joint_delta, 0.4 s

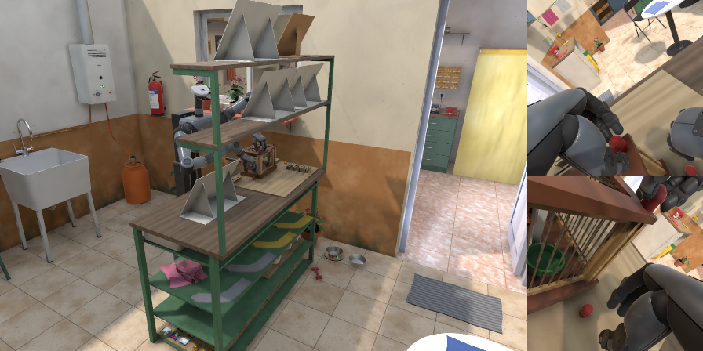R joints 37 42 -48 123 35 -76 39, 522 -28 995, 0 0 -100, 85 53 0, 28, tips 17 25 123, 26 70 125, 6 70 124, -13 40 67. L joints 121 62 -108 108 -98 58 -103, 549 61 1129, 2 -2 -100, -100 -5 -2, 25, tips 17 -27 123, 25 -68 124, 6 -68 124, -13 -41 65. Torso joints 711. Base. Camera 1816 -1952 1857, -49 80 -36, 85 52 0

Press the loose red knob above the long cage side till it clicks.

Rt500500500i500500500m500500499r500500500 L506503507492517512481493t500496500i500503500m500505501r500500502 B500500500
